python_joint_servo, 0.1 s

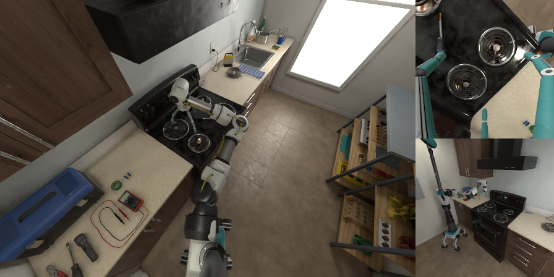R joints 82 117 -61 105 100 -108 -78, 201 -714 198, -1 0 -100, 36 93 0, 175, tips 0 -106 193, 92 53 193, -92 53 193. Torso joints 361. Base. Head -85 56. Camera 6 -83 959, 5 -55 -83, -100 -8 0
arm.servo_j([1.423, 2.040, -1.057, 1.838, 1.741, -1.893, -1.356])
arm.gripper.move(0.175)
arm.move_thumb(0.000, -0.106, 0.193)
arm.move_index(0.092, 0.053, 0.193)
arm.move_middle(-0.092, 0.053, 0.193)
torso.move(0.361)
base.move(0.000, 0.000, 0.000)
head.move(-1.489, 0.978)

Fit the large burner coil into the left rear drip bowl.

finish()
